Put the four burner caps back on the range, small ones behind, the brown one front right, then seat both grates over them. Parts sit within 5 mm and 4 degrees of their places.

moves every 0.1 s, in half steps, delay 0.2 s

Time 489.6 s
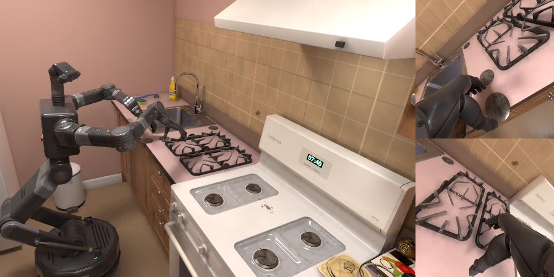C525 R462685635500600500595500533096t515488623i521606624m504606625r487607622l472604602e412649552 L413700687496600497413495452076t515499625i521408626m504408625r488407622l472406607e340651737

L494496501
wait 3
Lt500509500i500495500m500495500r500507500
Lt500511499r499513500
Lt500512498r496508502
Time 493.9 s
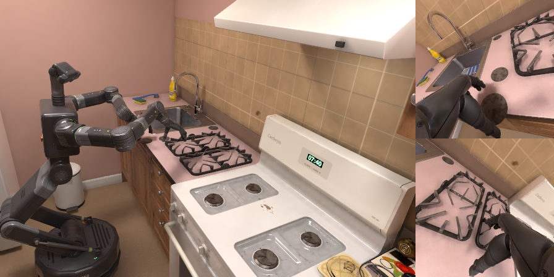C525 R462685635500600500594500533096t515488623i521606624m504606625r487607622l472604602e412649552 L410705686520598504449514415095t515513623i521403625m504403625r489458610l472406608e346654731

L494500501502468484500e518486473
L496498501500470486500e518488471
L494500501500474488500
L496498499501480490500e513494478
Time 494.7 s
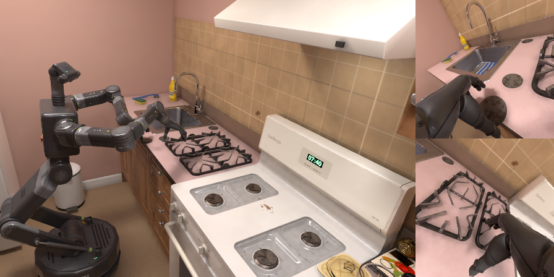C525 R462685635500600500594500533096t515488623i521606624m504606625r487607622l472604602e413649552 L410705686534593515486521403095t515513623i521403625m504403625r489458610l472406608e352650721

L503510504496500503500
L505522505497500505500
L503526504497500505500
L498524502
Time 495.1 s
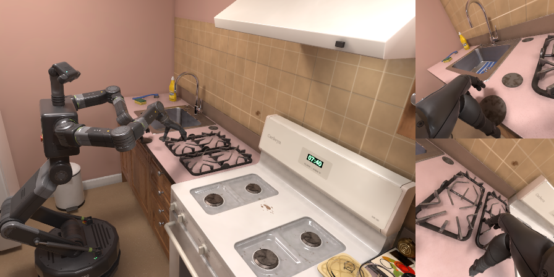C525 R461685635500600500594500533096t515488623i521606624m504606625r487607622l472604602e413649552 L410706687533593514486519403095t515513623i521403625m504403625r489458610l472406608e352651721

L496518501500500500500
L496514501
L498512500e503502495
L498510500
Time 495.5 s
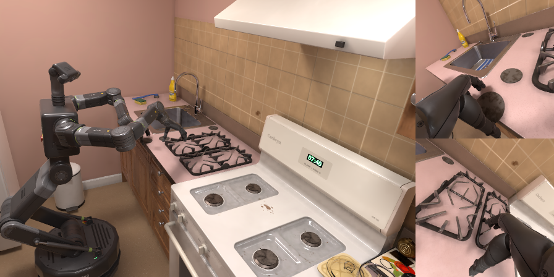C525 R462685635500600500594500533096t515488623i521606624m504606625r487607622l472604602e413649552 L410711687532594513485519403095t515513623i521403625m504403625r489458610l472406608e353654721

hold
Lr500499502
Lr500498502
Lr500497503
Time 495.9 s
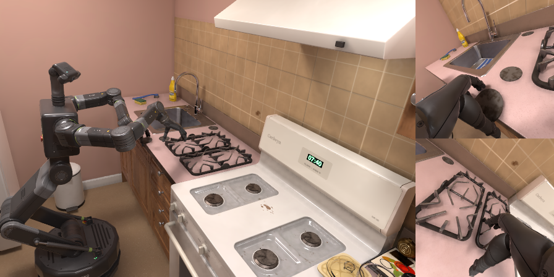C525 R461685635500600500595500533096t515488623i521606624m504606625r487607622l472604602e413649552 L410713687531594513485519403095t515513623i521403625m504403625r489459610l472406608e353654721

hold
L498500502r500497503
L498502502r499497502
hold
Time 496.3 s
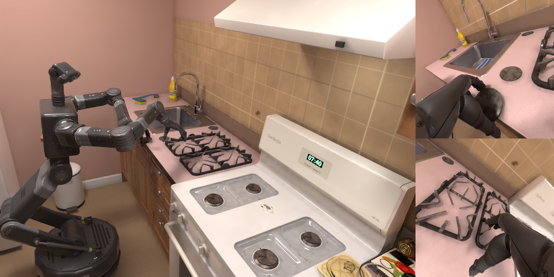C525 R461685635500600500595500533096t515488623i521606624m504606625r487607622l472604602e413649552 L410713687531594513485519403095t515513623i521403625m504403625r490458611l472406608e353654721

Lr499497501
hold
Lr500498501
hold
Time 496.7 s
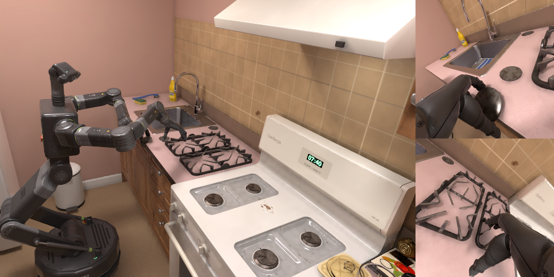C525 R462685635500600500595500533096t515488623i521606624m504606625r487607622l472604602e413649552 L410713687531594513485519403095t515513623i521403625m504403625r489458611l472406608e353654721

Lt499492501i500504500m500508500r500500501
Lt498492501m500509500
Lt499491501i500504500r500501501
Lt501489501i500504500m500505500
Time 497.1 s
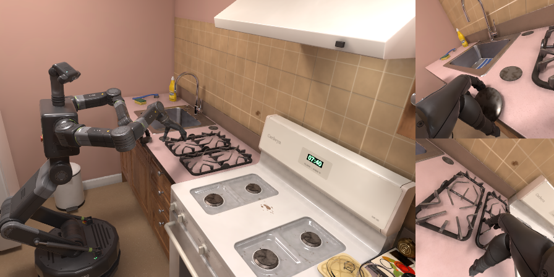C525 R461685635500600500594500533096t515488623i521606624m504606625r487607622l472604602e413649552 L410713687531594513485519403087t515508624i521405625m504407625r489458610l472406608e353654721

Lt501486500i500504500m500507500
Lt501484500i500505500m500508500r500499501
Lt501480500i500507500r500498501
Lt500477500i500509501r500497501
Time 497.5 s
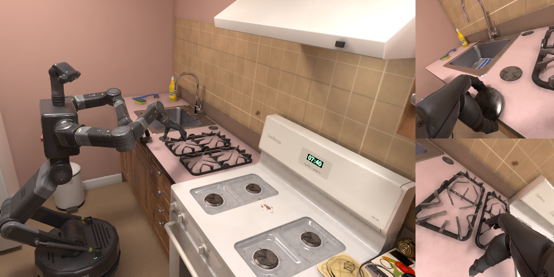C525 R461685635500600500594500533096t515488623i521606624m504606625r487607622l472604602e413649552 L410713687531594514485519403079t515502624i521407625m504409625r489459611l472406608e353654721

Lt499477500m500507500r500496501
Lt499477499
hold
hold
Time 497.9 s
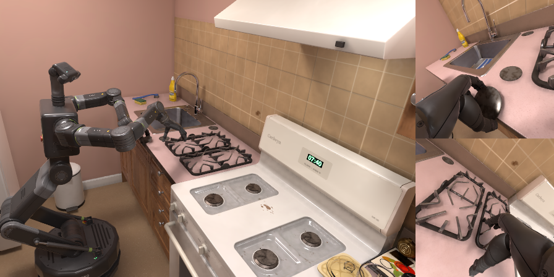C525 R462685635500600500595500533096t515488623i521606624m504606625r487607622l472604602e413649552 L410713687531594514485519403077t514500624i521406625m504408625r489457611l472406608e353654721

Rt500502501i500498501m500497500r500497500l500498501 L498484502
Rt500508501i500492501m500492500r500492500l500494503 L503468506
Rt500511501i500489501m500488500r500488500l500492504 L514452510t502493501i500509501r500503500
R496496503t500507500i500495500m500490500r500490500 L525440517t503488501r500504500
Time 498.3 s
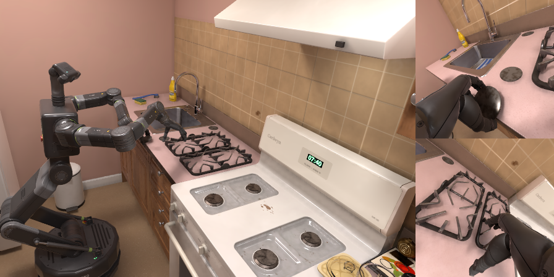C525 R462686635500600500595500533096t515489624i521604625m504604625r488605622l472603603e413649552 L411712687531594514485519403077t514499624i521406625m504407626r489456611l472406608e353654721

R491496519t500505500i500496500m500495500r500495500l501495502 L528432530500502500500t503483501r500504500e487460510
R482498543500498500500t500504500m500499500r500498500 L523432547500508502500t502479500r500503499e475454524
R471500569498496500500t500511501i500493501m500498500l500499501 L502446570499516508500t500477500m500506500
R466500586498494500500t500502500i500501500m500499500 L480462588498524512500t499477500r500499499
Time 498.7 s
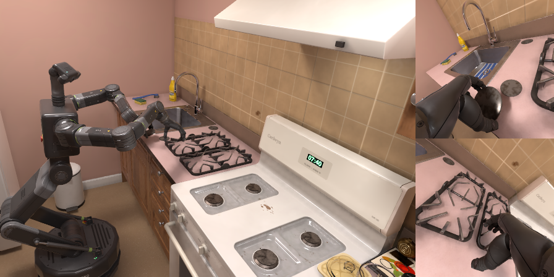C525 R461685637500600500594500533080t515500624i521595625m504593625r488593622l472595607e413649554 L416700692531594513484519403078t516500624i522407625m504409626r489460611l472406608e351648722

R463500594498492502500t500498500i500500499l500499501 L465476598498528514500
R461500596498492502500i500501499l500499500e511490581 L461478598500530514500e408484580
R463500594500494502500e508492584 L459480597500530514500e407488572
R463500594500494500500e504492584 L461480594498530514500e404492566
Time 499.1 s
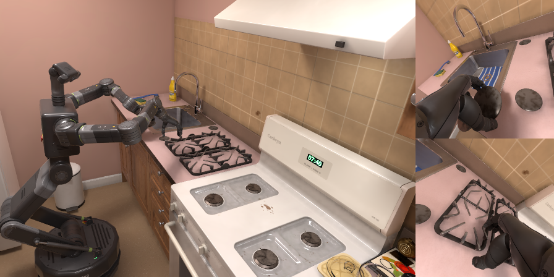C525 R455686653499600499593502537074t515504625i521593626m504592625r488593622l472594607e416648567 L413694707525596508469516406077t515498624i522405625m503408626r490460609l472406607e338642736

R463502594500492502500e498496589 L461482596498530514500e403502554
R463500596500492502500e492496590 L461482596500530514500e407506543
R463502594500494502500e488498590 L461482596500530514500e414506536
R463502594500494500500 L461482594500530514500e419510529
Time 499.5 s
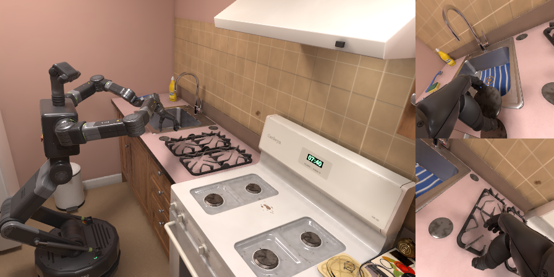C525 R447687675497600498591504542076t515501625i521592625m504592625r488593622l473590609e417646585 L404690730515599502445510417077t514498624i522405625m503407626r490460609l472406607e319641750

R466508588500494500500 L464480590500528514500e432510522
R468520575500494500500 L467484579500526512500e449506513
R480536547500496500500 L476484560499520510500
R492552517 L483490537501514506500
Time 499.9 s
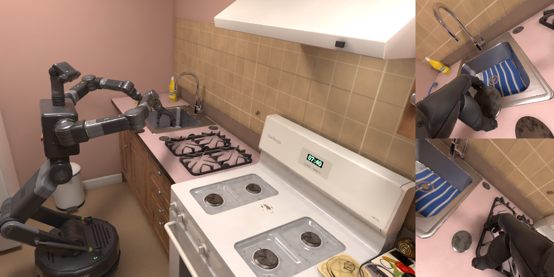C525 R440688695496600497589505546076t515501625i521592625m504592625r488593622l473590609e414646603 L397687750504600500428503430077t514498624i522405625m503407626r490460609l472406607e302643757

R500548500 L492492515
R499536496 L498494502
R497518496
R498506498 L498496498500500500500
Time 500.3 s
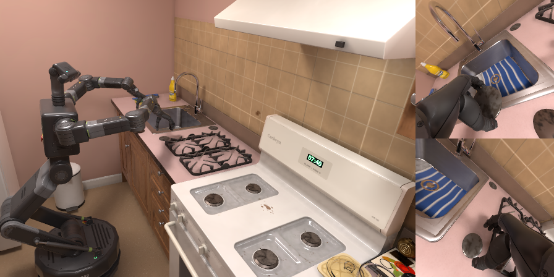C525 R438698700496600497588505547076t515501625i521592625m504592625r488593622l473590609e413650610 L394686758501600499422500437077t514498624i522405625m503407626r490460609l472406607e296643758

hold
hold
hold
hold
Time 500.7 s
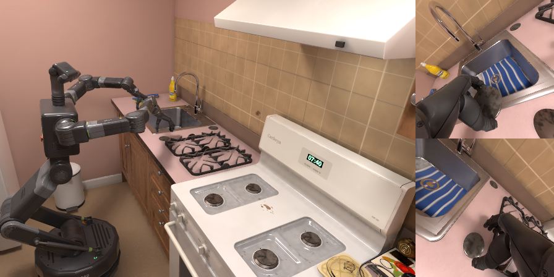C525 R438700700496600497588505547076t515501625i521592625m504592625r488593622l473590609e413652610 L393686758501600499422500437077t514498624i522405625m503407626r490460609l472406607e296643758

hold
R501498494 L501496492
hold
R501496494 L501496494
R499496496
hold
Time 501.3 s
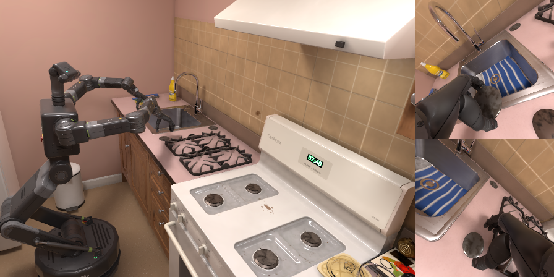C525 R439700700496600497588505547076t515501625i521592625m504592625r488593622l473590609e413652609 L394686757501600499422500437077t514498624i522405625m503407626r490460609l472406607e296643758

hold
Rt500498500i500503500m500505500r500489500
Rr499487500
Rt500498500i500503500r497488500
Ri500503500r498487498
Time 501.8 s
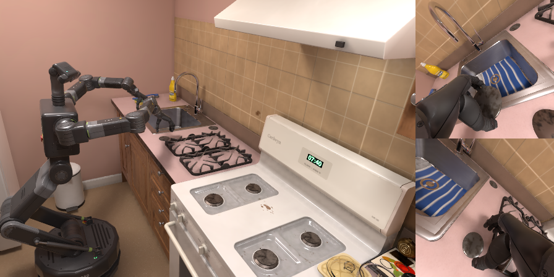C525 R439700699496600497588505547077t515501625i521593625m504594625r488590622l473590609e413652609 L394686757501600499422500437077t514498624i522405625m503407626r490460609l472406607e296643758

Rr499487498
Rr501487497
Rr501488496
Rr501489497
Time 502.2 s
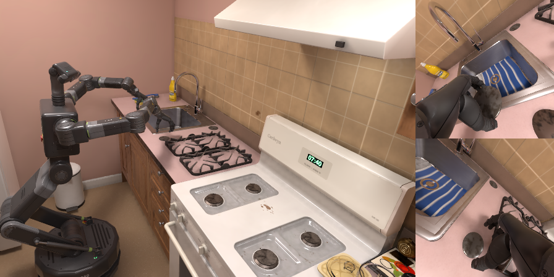C525 R439700699496600497588505547083t515499624i521597625m504597625r486572620l472590609e413652609 L394686757501600499422500437077t514498624i522405625m503407626r490460609l472406607e296643758

Rr501490497
Rr501491498
Rr501491497
Rr501491497
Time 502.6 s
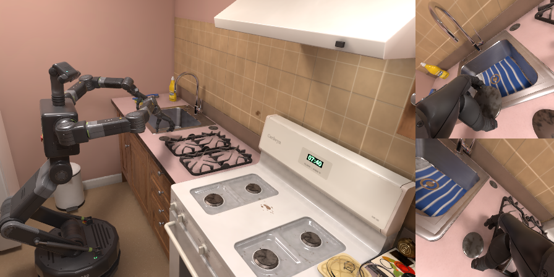C525 R439700699496600497588505547084t515499624i521598625m504597625r487558616l472590609e413652609 L394686757501600499422500437077t514498624i522405625m503407626r490460609l472406607e296643758

Rr501492497
R497508496502498500500r501492497
R497526494502498502500
R497540492
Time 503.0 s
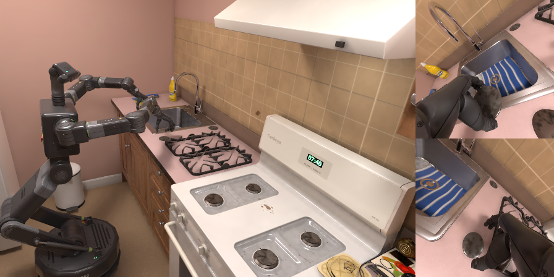C525 R439700699496600497588505547084t515499625i521598625m504597625r488547613l472590609e413652609 L394686757501600499422500437077t514498624i522405625m503407626r490460609l472406607e296643758

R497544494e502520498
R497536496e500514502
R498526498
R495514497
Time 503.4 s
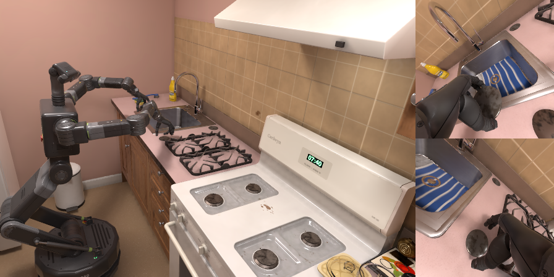C525 R438707699495600498588505548083t515499625i521598625m504597625r489541611l471590609e414656608 L394686757501600499422500437077t514498624i522405625m503407626r490460609l472406607e296643758

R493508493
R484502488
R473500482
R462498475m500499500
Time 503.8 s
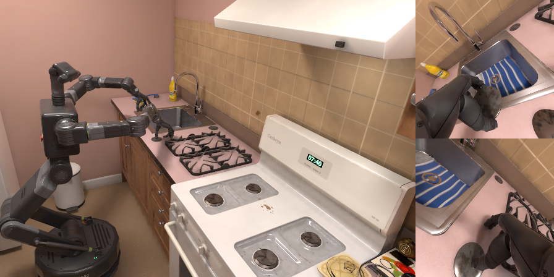C525 R437711699495600498588505548083t515499625i521598625m504597625r489541611l471590609e414658608 L394686757501600499422500437077t514498624i522405625m503407626r490460609l472406607e296643758

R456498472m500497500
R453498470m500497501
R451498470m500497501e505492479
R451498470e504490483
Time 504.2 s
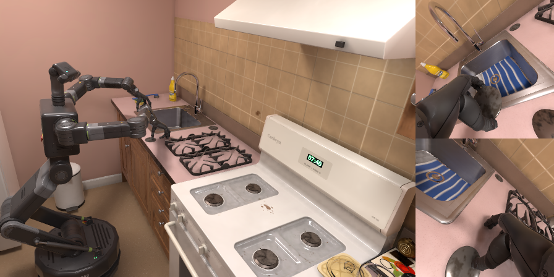C525 R430712695496600498588505548084t515499625i521598625m504597625r489541611l471591609e416657604 L394686757501600499422500437077t514498624i522405625m503407626r490460609l472406607e296643758

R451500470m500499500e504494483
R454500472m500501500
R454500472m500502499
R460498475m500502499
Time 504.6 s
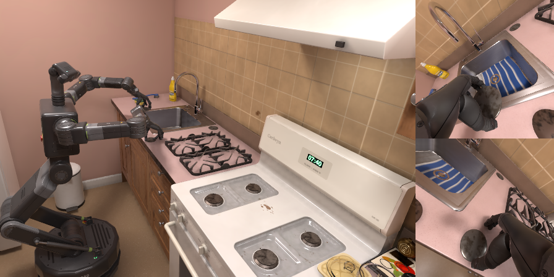C525 R420711689496600498588504548083t515499625i521598625m504596626r489541611l471591609e416656600 L394686757501600499422500437077t514498624i522405625m503407626r490460609l472406607e296643758

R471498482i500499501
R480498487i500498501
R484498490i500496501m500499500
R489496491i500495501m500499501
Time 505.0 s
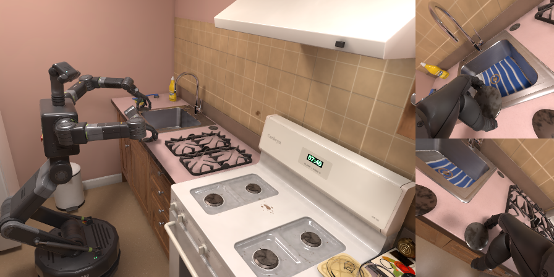C525 R412712685496600498588505548085t515499625i521598625m504598625r489541611l471591609e417656598 L394686757501600499422500437077t514498624i522405625m503407626r490460609l472406607e296643758

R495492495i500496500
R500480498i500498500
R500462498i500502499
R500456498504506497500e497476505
